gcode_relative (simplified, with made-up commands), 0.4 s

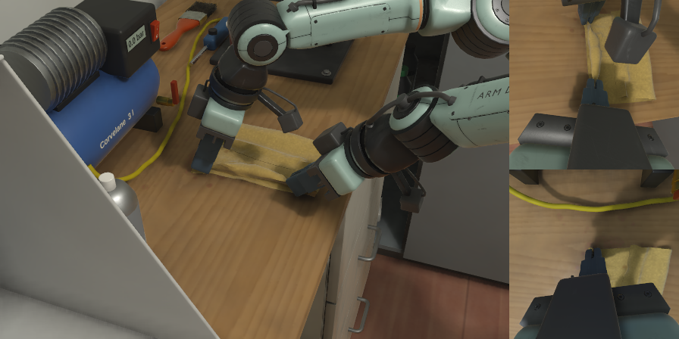R 577 -184 18, 37 1 -93, 1 -100 0, 2. L 433 -149 20, 63 -33 -71, -46 -89 0, 2. Camera 404 461 541, 12 -77 -63, -99 -13 -2

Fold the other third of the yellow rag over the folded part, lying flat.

T1 G91 G1 X-1.1 Y-3.1 Z12.2 A1.1 B-0.2 C0.4 S0.0
T2 G91 G1 X-1.6 Y-3.4 Z11.5 A1.6 B0.0 C-0.5 S0.0
